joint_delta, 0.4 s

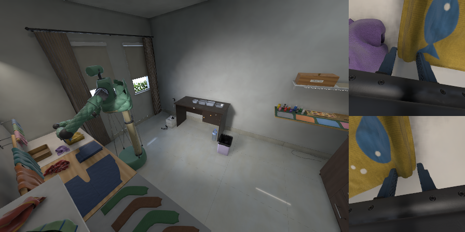R joints 31 10 -36 79 31 -99 -87, 800 -39 73, -5 9 -99, 86 51 0, 40. L joints 55 33 -86 94 59 -70 3, 730 77 72, 6 -9 -99, -86 -51 0, 40. Torso joints 936. Base. Camera -228 1875 1098, -32 -82 -48, -92 39 -6

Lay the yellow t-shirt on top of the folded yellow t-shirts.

R506503503519506478507503 L515508498519512489507503 B500500500
